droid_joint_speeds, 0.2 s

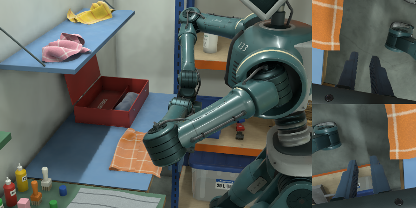R joints 93 35 -125 129 -114 64 9, 304 -129 32, 5 0 -100, 100 1 5, 20. L joints 70 38 -100 128 -120 83 4, 303 105 32, 6 0 -100, -100 0 -6, 20. Torso joints 384. Base. Camera 155 1268 799, 16 -89 -42, -98 -18 0

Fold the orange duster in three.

[0.00, 0.00, 0.00, -0.01, 0.01, 0.00, -0.01, 0.82, 0.00, 0.00, 0.00, -0.01, 0.01, 0.00, -0.01, 0.82, 0.000, 0.000, 0.000, 0.00]
